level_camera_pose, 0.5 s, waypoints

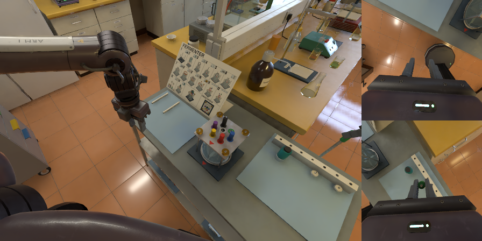R 569 467 317, -10 91 40, 97 0 25, 17. L -156 478 363, 0 100 0, 88 0 -47, 37. Base. Camera 750, 0 78 63, 100 0 0
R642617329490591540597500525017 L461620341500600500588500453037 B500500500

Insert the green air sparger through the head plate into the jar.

R596603341489591540597500525000
